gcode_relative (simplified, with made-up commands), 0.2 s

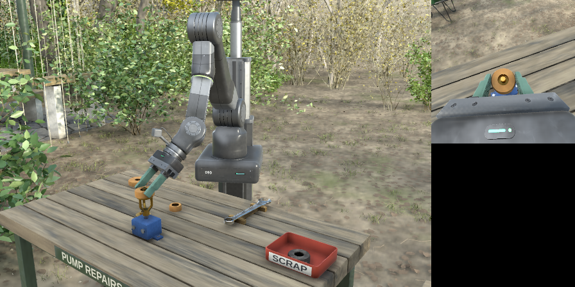R 652 -168 142, 52 -54 -66, -72 -69 0, 52. Base. Camera 1723 226 570, -95 -16 -25, -17 99 -1

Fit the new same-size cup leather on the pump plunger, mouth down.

G91 G1 X0.1 Y0.0 Z-5.8 A0.0 B0.0 C0.0 S46.8
